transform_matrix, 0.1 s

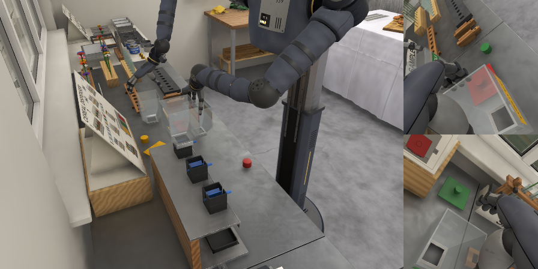R 402 -507 178, 0 1 -100, 95 -30 0, 96, tips 15 -25 115, 21 119 116, 4 120 117, -12 120 113, -28 117 92. L 291 -242 166, 0 0 -100, 23 97 -1, 96, tips 5 15 120, 21 -98 123, 4 -98 124, -13 -97 122, -28 -114 95. Base. Camera 938 757 819, -46 -69 -56, -81 58 -5
right matrix: 0.302 0.953 0.000 0.402 0.953 -0.302 0.006 -0.507 0.005 -0.001 -1.000 0.178; gripper: 0.096; thumb: 0.015 -0.025 0.115; index: 0.021 0.119 0.116; middle: 0.004 0.120 0.117; ring: -0.012 0.120 0.113; little: -0.028 0.117 0.092
left matrix: -0.973 0.233 -0.001 0.291 0.233 0.973 -0.005 -0.242 0.000 -0.005 -1.000 0.166; gripper: 0.096; thumb: 0.005 0.015 0.120; index: 0.021 -0.098 0.123; middle: 0.004 -0.098 0.124; ring: -0.013 -0.097 0.122; little: -0.028 -0.114 0.095
base: 0.000 0.000 0.000

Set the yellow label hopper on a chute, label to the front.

right matrix: 0.302 0.953 0.001 0.402 0.953 -0.302 0.004 -0.507 0.004 -0.001 -1.000 0.179; thumb: 0.015 -0.026 0.115; index: 0.021 0.119 0.115; middle: 0.003 0.120 0.117; ring: -0.012 0.121 0.114
left matrix: -0.970 0.242 0.004 0.303 0.242 0.970 -0.011 -0.201 -0.006 -0.010 -1.000 0.203; gripper: 0.084; thumb: 0.003 0.006 0.122; index: 0.021 -0.091 0.124; middle: 0.004 -0.093 0.124; ring: -0.012 -0.090 0.122
